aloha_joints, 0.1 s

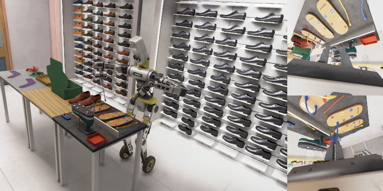R joints 73 77 -56 125 104 -68 -12, 397 -204 291, 31 54 -79, -87 50 0, 5. L joints 63 78 -51 126 101 -66 -14, 396 207 264, 31 -53 -79, 87 50 0, 29. Torso joints 436. Base. Camera 1719 1243 944, -76 -54 -36, -61 79 10
[1.091, 1.354, -0.893, 2.204, 1.767, -1.150, -0.243, 0.26, 1.267, 1.343, -0.984, 2.188, 1.822, -1.192, -0.217, 0.04, 0.436, 0.000, 0.000, 0.000]

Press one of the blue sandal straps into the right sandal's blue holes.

[1.092, 1.353, -0.893, 2.204, 1.766, -1.151, -0.242, 0.26, 1.266, 1.345, -0.984, 2.190, 1.823, -1.190, -0.218, 0.00, 0.436, 0.017, 0.001, 0.084]
